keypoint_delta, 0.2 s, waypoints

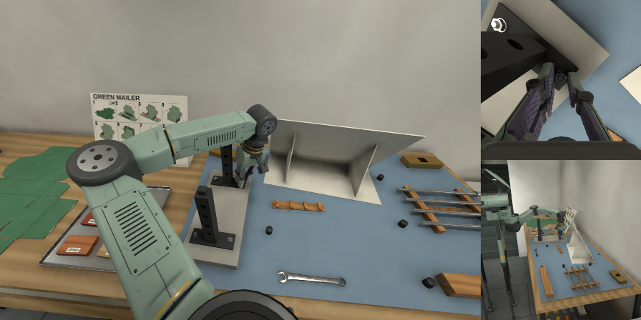R 10 487 451, -19 98 3, 86 15 48, 17. Base. Camera 557, 0 66 75, 100 0 0

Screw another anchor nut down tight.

R502500501512503487488497513 B500500500
